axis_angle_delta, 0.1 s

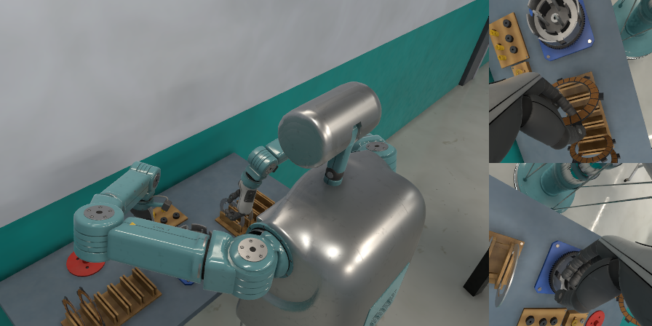R 396 -96 179, 71 1 -70, -61 51 -61, 18, tips 15 30 124, 21 64 125, 4 63 125. L 421 254 212, -30 70 -64, -33 56 76, 7, tips 16 -32 124, 16 -64 125, 6 -45 63. Base. Camera -261 653 1142, 50 -61 -62, -72 -69 9

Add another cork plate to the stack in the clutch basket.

right position: 0.5 -1.5 0.2; rotation: 0.39 0.50 -0.78 9.0; gripper: 1.8; thumb: 0.0 0.0 0.0; index: 0.0 0.1 0.0
left position: 0.3 -2.8 -0.1; rotation: -0.95 0.23 -0.21 9.3; gripper: 0.0; thumb: 0.2 -1.3 -0.4; index: 0.2 1.4 -0.4; middle: 0.0 0.0 0.0
